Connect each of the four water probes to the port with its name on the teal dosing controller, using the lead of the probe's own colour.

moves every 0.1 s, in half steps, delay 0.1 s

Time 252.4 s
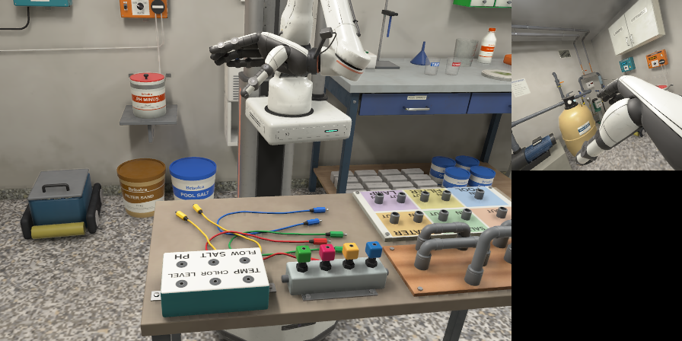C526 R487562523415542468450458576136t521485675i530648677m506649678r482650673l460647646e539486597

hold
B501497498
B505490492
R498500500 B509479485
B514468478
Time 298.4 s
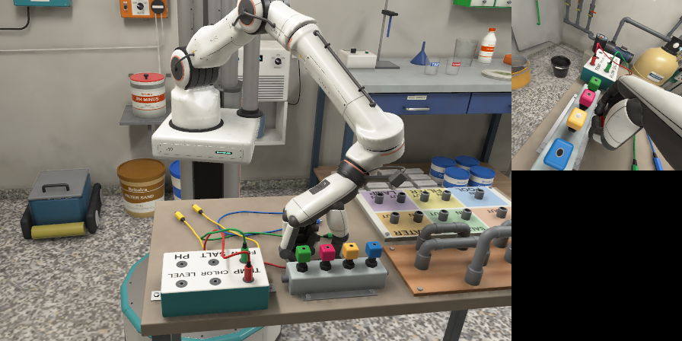C526 R532636423503597476401499486000t525554654i526579656m509561605r486557594l470556585e505525519

R491502542
R491498550
R493494552
R493488546
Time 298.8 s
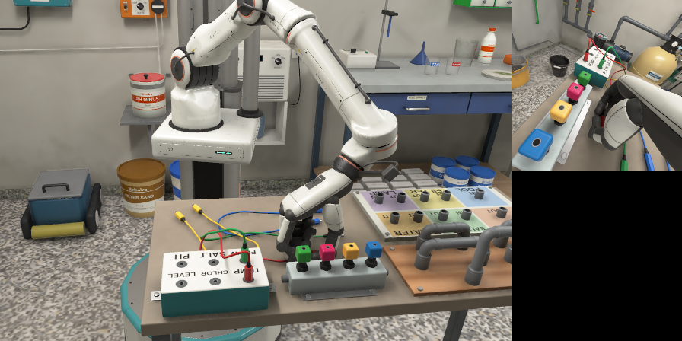C526 R531636431503597476401500486000t524554654i526579657m509561605r486557594l470556585e504518524

R494472526
R498456502
R501450486
R501454480
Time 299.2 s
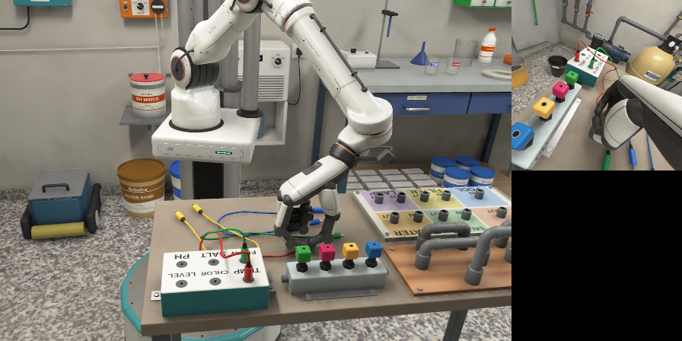C526 R530630435503597476401500486000t524554654i526579657m509561605r486557594l470556585e502514527

R501460480
R501470486
R500486494
R500494498
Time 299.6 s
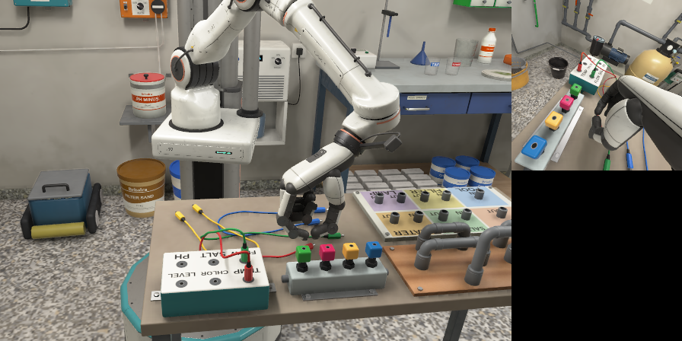C526 R531623431503597476401500486000t524554654i526579657m509561605r486557594l470556585e502514526

hold
hold
R496496502500494500500t500497500i499503500
R496496502500486502500t501492500i499507500
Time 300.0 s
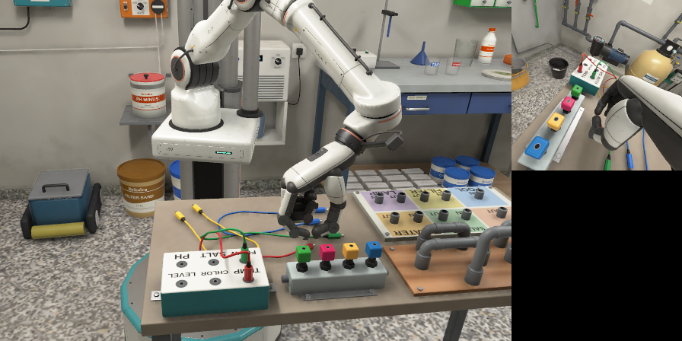C526 R531623431503597476401499486000t524554654i526579657m509561605r486557594l470556585e501513527

R496494504500476502500
R496494504500470502500t500496500
R494492504498466502500
R492496505498464504500
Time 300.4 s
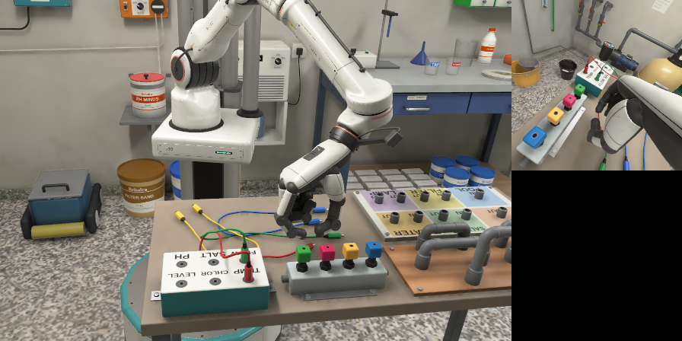C526 R530622431506597477405498468005t525547654i525586657m509561605r486557594l470556585e498508530

R490496505500464502500
R488498505502464502500
R488498505500466502500
R488500507500464502500
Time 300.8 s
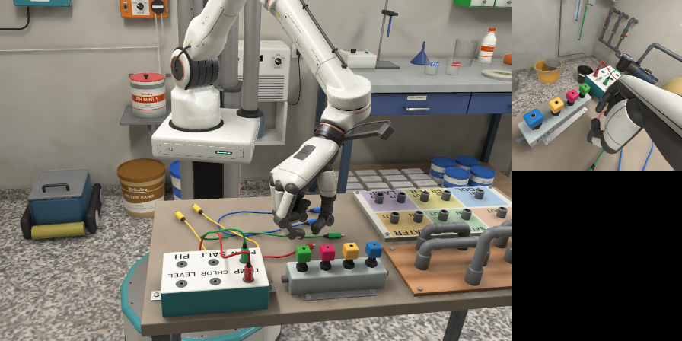C526 R529622432509598480418496443005t524547654i525586657m509561605r486557594l470556585e492502535

R488498507500466500500
R486500507500466498500
R486500507500464498500
R486500507502464498500
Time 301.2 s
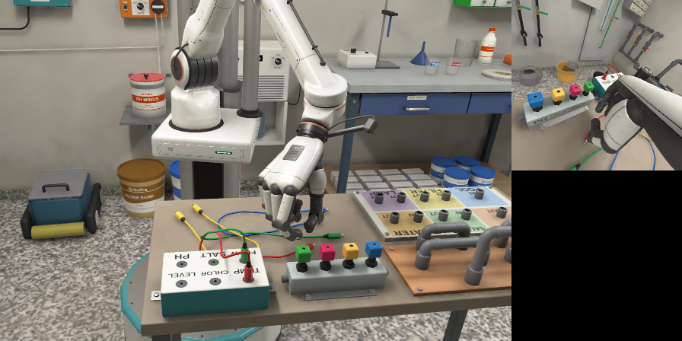C526 R527623433514598484436497423005t524547654i525586657m509561605r486557594l470556585e486497539

R488498505500464498500
R488500505500466498500
R486500505500466496500
R486500505500466496500
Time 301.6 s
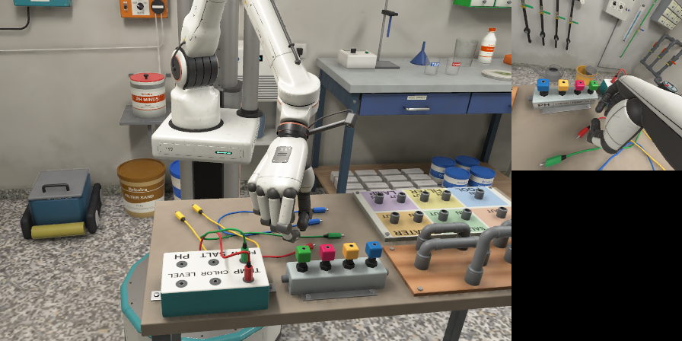C526 R524623434519598489459498409005t524547654i525586657m509561605r486557594l470556585e480494541

R486500507500466494500
R486500505498466494500
R484500505498464494500
R484502507500464494500
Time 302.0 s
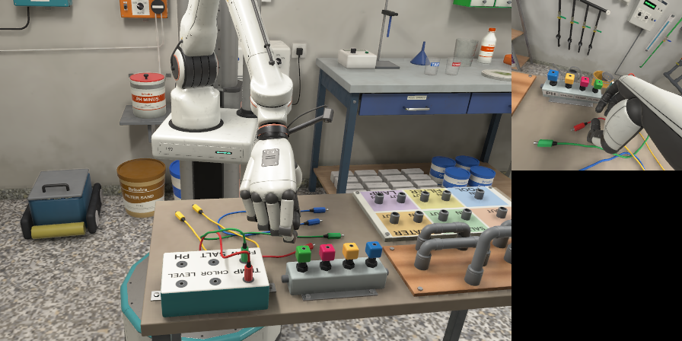C526 R522624436524597495484499401005t524547654i525586657m509561605r486557594l470556585e474492541

R486500505500466494500
R488502505498466494500
R488502505499466492500
R490502503499466492500
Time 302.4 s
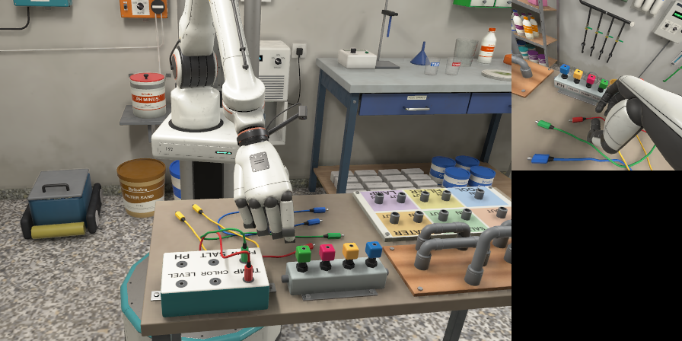C526 R520625437528596501511498401005t524547654i525586657m509561605r486557594l470556585e470493539

R494504504499466492500
R498506502498468494500
R500504500498476494500
R500502502500482496500
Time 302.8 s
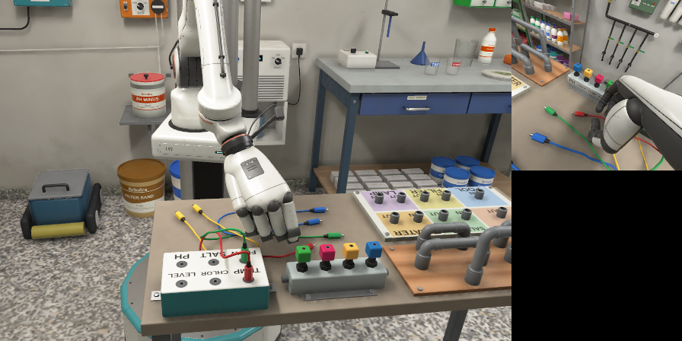C526 R519626438532595508535496406005t524547654i525586657m509561605r486557594l470556585e467495533

R500500502500490496500
hold
hold
R500496502
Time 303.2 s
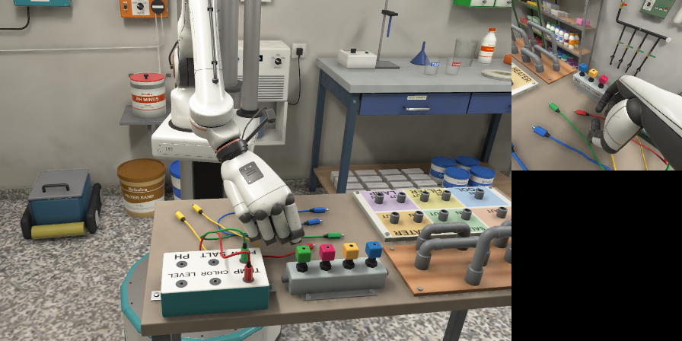C526 R520626438533594510541496409005t524547654i525586657m509561605r486557594l470556585e467496532

R502498502
R514504503498496500500
R526512506496488500500
R534518506494478498500
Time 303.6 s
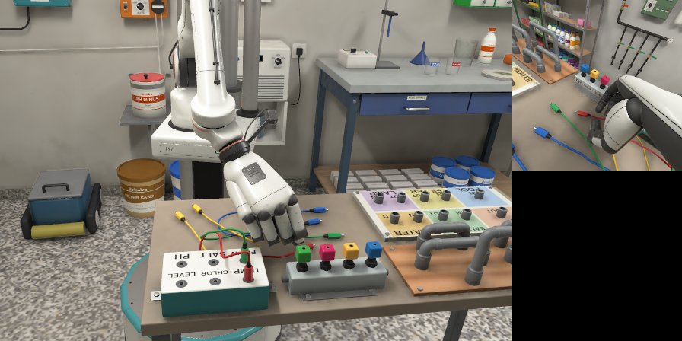C526 R523628438533594510544494411005t524547654i525586657m509561605r486557594l470556585e468497530

R534522506494474496500
R528526504496480496500
R520528503496488498500
R510522503
